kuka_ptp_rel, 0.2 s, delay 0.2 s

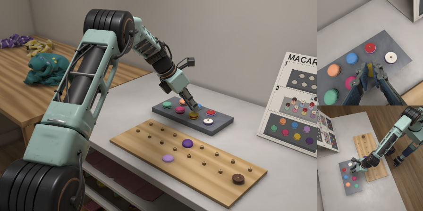R joints -10 52 3 67 -39 43 -109, 771 43 869, 46 -31 -84, -57 -82 0, 13. Torso joints 275. Camera -259 -383 1421, 78 43 -44, 47 -88 -3

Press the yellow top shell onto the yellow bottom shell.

PTP_REL {A1 -0.08, A2 0.78, A3 -0.26, A4 0.04, A5 -0.25, A6 -0.68, A7 0.50}
